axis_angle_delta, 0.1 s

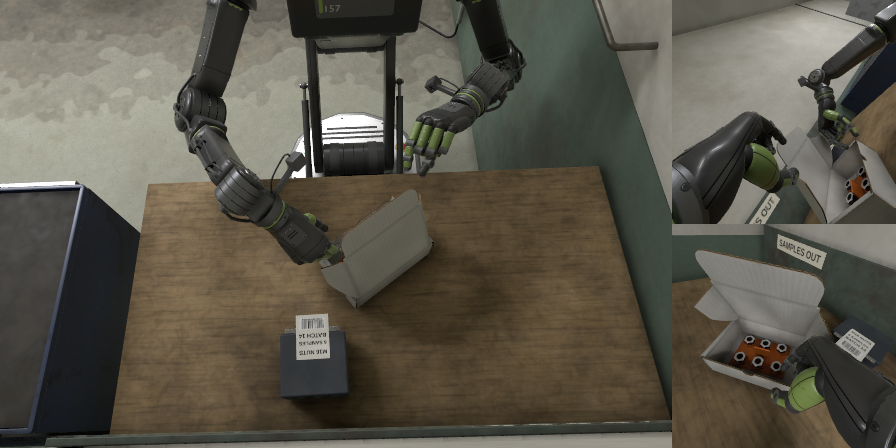R 556 -66 934, -31 36 -88, 83 55 -7, 17, tips 15 25 124, 15 69 126, 6 43 74, -10 40 66, -21 39 60. L 465 98 1038, 78 -39 -49, -21 57 -79, 25, tips 15 -19 124, 15 -75 125, 6 -44 74, -10 -40 66, -21 -39 59. Base. Camera 888 -31 1774, -39 -3 -92, 2 100 -4

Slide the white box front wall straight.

right position: 0.2 -0.1 -0.2; rotation: 0.17 -0.69 0.70 3.0; gripper: 1.7; thumb: 0.0 0.1 0.0; index: 0.0 0.0 0.0; middle: 0.0 0.0 0.0; ring: 0.0 0.0 0.0; little: 0.0 0.0 0.0
left gripper: 2.5; thumb: 0.0 0.1 0.0; index: 0.0 0.0 0.0; middle: 0.0 0.0 0.0; ring: 0.0 0.0 0.0; little: 0.0 0.0 0.0
